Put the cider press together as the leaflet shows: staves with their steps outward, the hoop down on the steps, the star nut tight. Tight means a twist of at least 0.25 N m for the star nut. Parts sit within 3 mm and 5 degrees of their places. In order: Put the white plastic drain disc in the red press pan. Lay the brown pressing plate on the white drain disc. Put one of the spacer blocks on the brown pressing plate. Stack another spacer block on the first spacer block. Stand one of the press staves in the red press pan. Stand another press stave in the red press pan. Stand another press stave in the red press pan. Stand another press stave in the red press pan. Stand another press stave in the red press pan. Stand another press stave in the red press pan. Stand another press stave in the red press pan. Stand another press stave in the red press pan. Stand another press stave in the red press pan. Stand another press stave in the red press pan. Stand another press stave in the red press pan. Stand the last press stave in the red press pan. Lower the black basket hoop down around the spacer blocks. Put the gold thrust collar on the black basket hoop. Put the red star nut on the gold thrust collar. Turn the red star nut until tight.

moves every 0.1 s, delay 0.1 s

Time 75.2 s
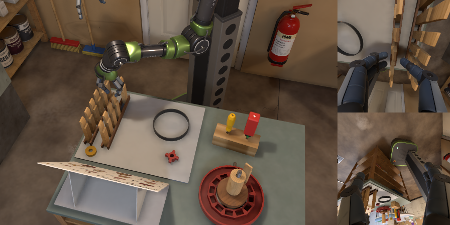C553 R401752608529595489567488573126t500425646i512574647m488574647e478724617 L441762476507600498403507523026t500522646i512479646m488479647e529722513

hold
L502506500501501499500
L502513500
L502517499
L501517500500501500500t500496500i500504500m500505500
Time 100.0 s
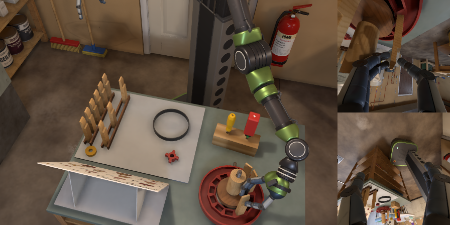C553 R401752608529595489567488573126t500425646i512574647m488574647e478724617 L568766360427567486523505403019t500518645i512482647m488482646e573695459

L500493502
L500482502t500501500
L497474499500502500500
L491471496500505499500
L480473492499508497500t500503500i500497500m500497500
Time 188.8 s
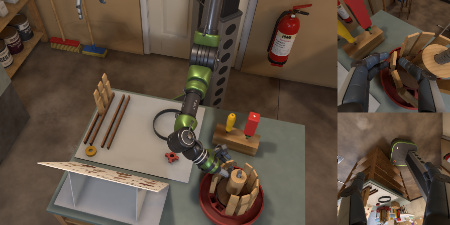C553 R401752608529595489567488573126t500425646i512574647m488574647e478724617 L555762394567569529535506406021t500520645i512482646m488482646e534712477

L485468505493495508500t500504500i500497500m500497500
L471471508489491513500t500503500
L457473509486488518500t500502500
L448476511483484523500
L443480513481481527500
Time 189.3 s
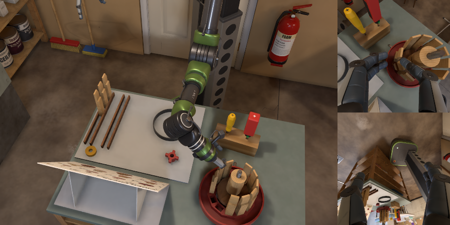C553 R401752608529595489567488573126t500425646i512574647m488574647e478724617 L541752396548584524546499411026t500522645i512479646m488479647e533714481

L443484514480478529500
L445486514481476531500
L448489514482474531500
L451491514484473531500
L453493514486472531500
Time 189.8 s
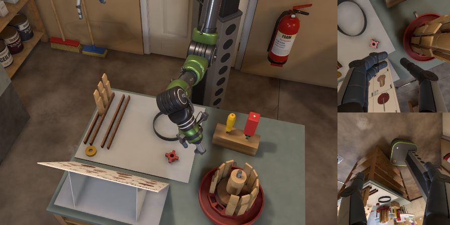C553 R401752608529595489567488573126t500425646i512574647m488574647e478724617 L517747401501600506573503432026t500522645i512479646m488479647e533717487

L456493514488471531500
L458494515491469530500
L459495515493468530500
L460496515495468529500
L462496516496467528500
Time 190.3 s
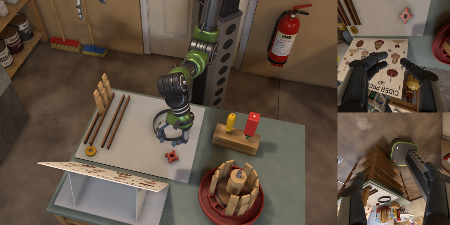C553 R401752608529595489567488573126t500425646i512574647m488574647e478724617 L495745407458589480589535472026t500522645i512479646m488479647e535720496

L463496516498467527500
L464497517501466526500
L465498518503465525500
L466498518505465524500
L467499519507465522500
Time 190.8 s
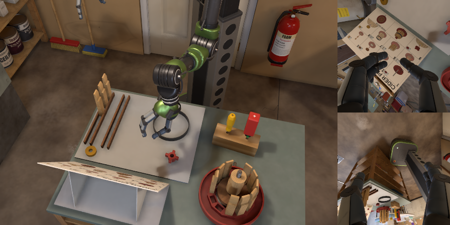C553 R401752608529595489567488573126t500425646i512574647m488574647e478724617 L481744413446573458576564511026t500522645i512479646m488479647e537722505

L468498520509465521500
L469499522511465519500
L470499522512465518500
L471499523514464516500
L472499524516464515500
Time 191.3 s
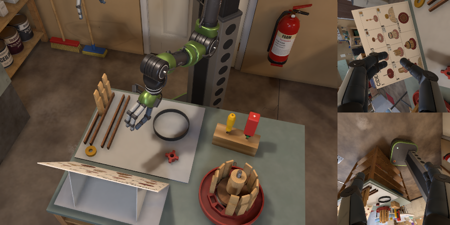C553 R401752608529595489567488573126t500425646i512574647m488574647e478724617 L466743423455566440534575557026t500522645i512479646m488479647e536723509

L473500526518465513500
L473500527520465511500
L474500528521466509500
L475500529523466508500
L476501530524466506500
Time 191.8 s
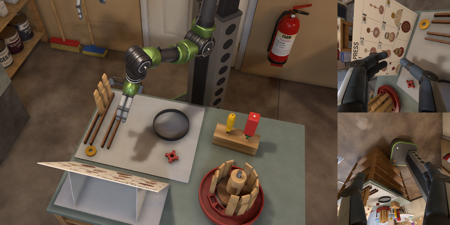C553 R401752608529595489567488573126t500425646i512574647m488574647e478724617 L456743433473577442492558581026t500522645i512479646m488479647e530722507

L476501531526466504500
L476501533527467501500
L477502534528468499500
L478503535529468497500
L478504536531469495500
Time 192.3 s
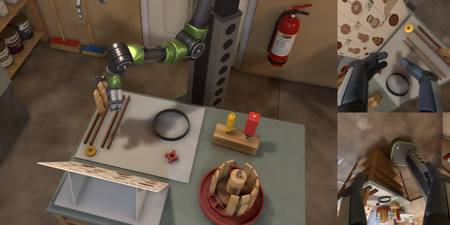C553 R401752608529595489567488573126t500425646i512574647m488574647e478724617 L445745447495595468450525583027t500522645i512479646m488479647e520718501

L478504538532470493500
L478505539532471491500
L478507542532473489500
L478509544533474487500
L477511547533476485500
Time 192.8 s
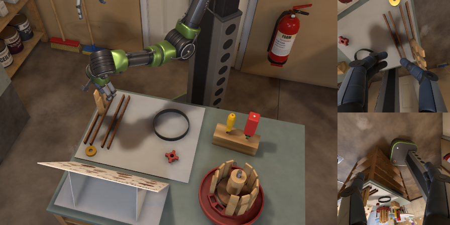C553 R401752608529595489567488573126t500425646i512574647m488574647e478724617 L435749467514597522418499558027t500522645i512479646m488479647e511713496

L477513548532477484500
L477517550531479483500
L478521549529481483500
L482525542524485485500
L487525532518489488500
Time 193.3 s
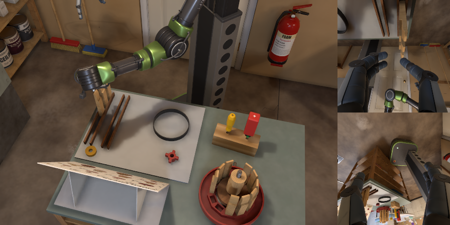C553 R401752608529595489567488573126t500425646i512574647m488574647e478724617 L426755487523575561406501534027t500522645i512479646m488479647e502709493

L494519519511494493500
L498509509505497497500
hold
hold
hold
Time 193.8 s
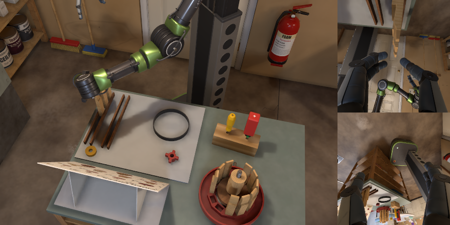C553 R401752608529595489567488573126t500425646i512574647m488574647e478724617 L424760492524567570404505529027t500522645i512479646m488479647e500707493

hold
hold
L502500499
hold
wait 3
L501508501501500500500
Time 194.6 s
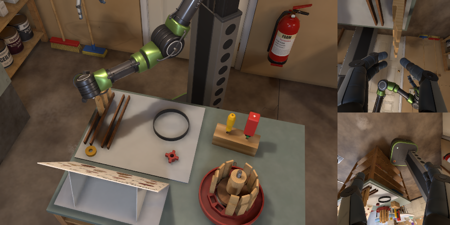C553 R401752608529595489567488573126t500425646i512574647m488574647e478724617 L424760491524568570404504529027t500522645i512479646m488479647e500707493

L501515501501499499500
L501514501
hold
L501502500
hold
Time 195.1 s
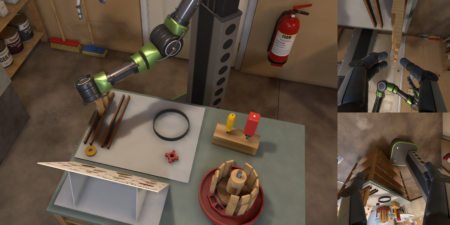C553 R401752608529595489567488573126t500425646i512574647m488574647e478724617 L424765492524567570404505528027t500522645i512479646m488479647e499706492

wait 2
L501506501
L501513501
L501518501501501500500
L501518501t500496500i500503500m500504500
L501514501t500495500i500504500m500505500
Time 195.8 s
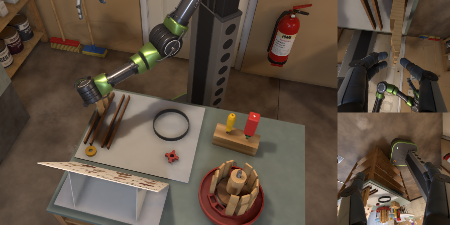C553 R401752608529595489567488573126t500425646i512574647m488574647e478724617 L424769492525566571404505529026t500522645i512479646m488479647e497704491

L501510501m500505500
Lt500495500i500504500m500505500
Lt500495500i500504500m500505500
Lt500495500i500504500m500505500
Lt500495500i500504500m500505500
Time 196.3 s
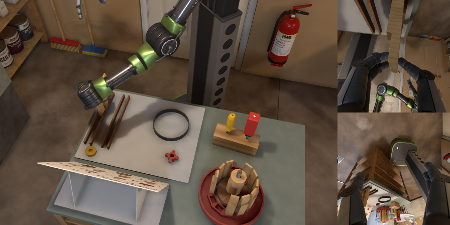C553 R401752608529595489567488573126t500425646i512574647m488574647e478724617 L424773492525566571404505529012t500515645i512484646m488486647e495703490

Lt500495500i500504500m500505500
Lt500501500i500504501m500500499
Lt500498499i500499500m500502499
Lt500494498i500503499m500505498
L501493500t500489495i500505497m500509497
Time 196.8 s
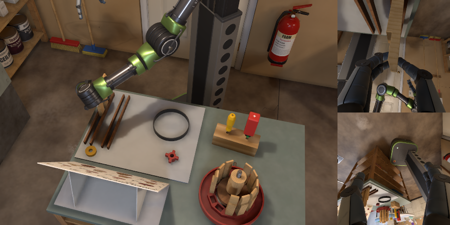C553 R401752608529595489567488573126t500425646i512574647m488574647e478724617 L424773492525566571404505529008t500513646i512487647m488488647e495703490

L501482500t500487494i500509496m500511496
L503473500499500500500t500488495
L507470499497500501500
L516473496495502501500
L526480492493503502500
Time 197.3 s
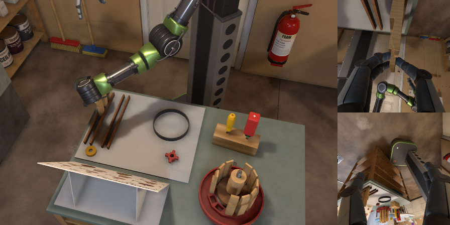C553 R401752608529595489567488573126t500425646i512574647m488574647e478724617 L426763491525569568405505529006t500511645i512487646m488488647e501708493

L539487487490505503500
L551494481485506504500
L561499475481508505500
L567502471477511505500
L568504467474514504500
